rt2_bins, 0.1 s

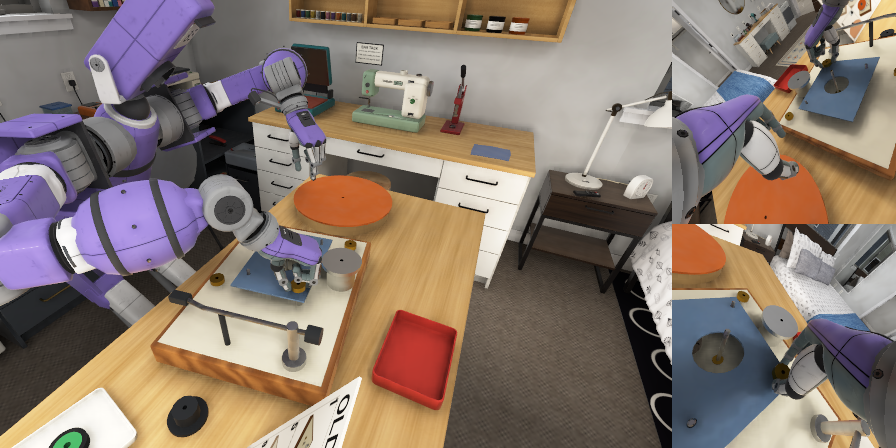R 570 -210 968, 0 0 -100, 87 49 0, 12, tips 15 27 124, 15 64 125, 7 43 71, -10 40 63. L 486 80 1052, 0 0 -100, -82 57 0, 28, tips 15 -17 124, 15 -77 125, 7 -43 74, -10 -40 66. Base. Camera 741 -649 1423, -19 80 -56, 97 25 3

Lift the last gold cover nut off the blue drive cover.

0 128 128 128 128 128 150 255 128 128 128 128 128 128 128 128 128 128 128 128 128 128 128 128 128 128 182 128 128 128 128 128 128 128 128 128 128 128 128 128 128 128
